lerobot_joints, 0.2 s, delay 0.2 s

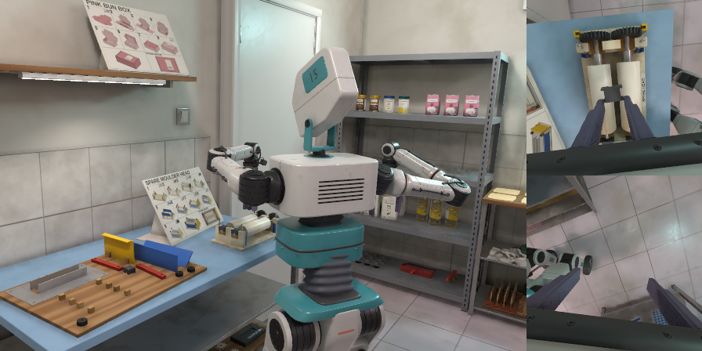R joints -58 68 84 135 99 -115 25, 219 -440 172, 0 0 -100, 0 -100 0, 128. L joints 97 4 -93 55 -83 91 172, 562 25 140, 0 0 -100, -85 -52 0, 37. Torso joints 379. Base. Camera -1101 761 635, 89 -42 -19, -43 -90 3
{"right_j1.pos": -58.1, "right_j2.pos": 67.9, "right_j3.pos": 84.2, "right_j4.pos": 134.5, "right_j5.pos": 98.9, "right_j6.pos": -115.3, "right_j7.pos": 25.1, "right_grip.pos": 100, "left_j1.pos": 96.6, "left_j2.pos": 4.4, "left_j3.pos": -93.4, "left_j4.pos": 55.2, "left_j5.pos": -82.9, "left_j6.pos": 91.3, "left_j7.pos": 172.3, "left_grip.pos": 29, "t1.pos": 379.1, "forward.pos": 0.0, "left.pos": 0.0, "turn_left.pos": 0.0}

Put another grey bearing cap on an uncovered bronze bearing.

{"right_j1.pos": -57.9, "right_j2.pos": 67.3, "right_j3.pos": 84.5, "right_j4.pos": 135.0, "right_j5.pos": 99.1, "right_j6.pos": -115.6, "right_j7.pos": 25.0, "right_grip.pos": 100, "left_j1.pos": 96.8, "left_j2.pos": 4.9, "left_j3.pos": -93.3, "left_j4.pos": 56.3, "left_j5.pos": -82.8, "left_j6.pos": 91.4, "left_j7.pos": 172.9, "left_grip.pos": 21, "t1.pos": 379.1, "forward.pos": 70.6, "left.pos": 0.0, "turn_left.pos": 0.0}
